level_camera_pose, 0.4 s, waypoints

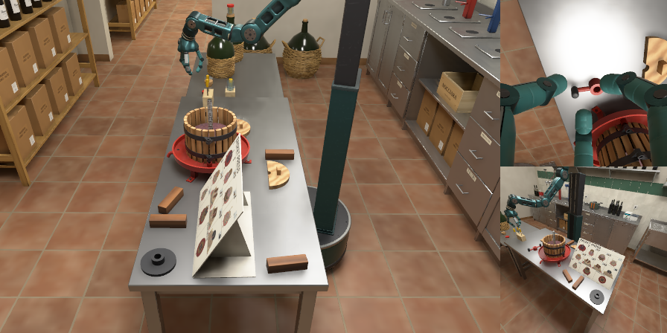R -262 732 1866, 11 99 -8, 78 -14 -61, 38, tips 0 -28 152, 24 14 153, -24 14 153. Base. Camera 982, 1 57 82, 100 -2 0
R435683716511599492578486439038t500500500i500500500m500500500 B500500500

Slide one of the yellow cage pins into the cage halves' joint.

R435683717511599492578486439038t500499500i501501500 B502500437
